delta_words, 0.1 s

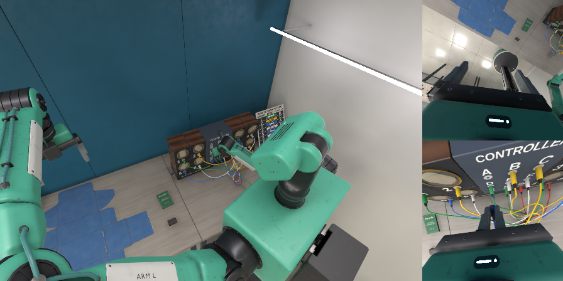R 51 1060 954, -21 88 43, 89 -1 45, 11. L -399 503 397, 0 100 0, 71 0 70, 110. Base. Camera 1283, 1 70 71, 100 -1 0

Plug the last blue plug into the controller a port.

R left 12 down 5 away 26 ccw 2 close 11 L right 0
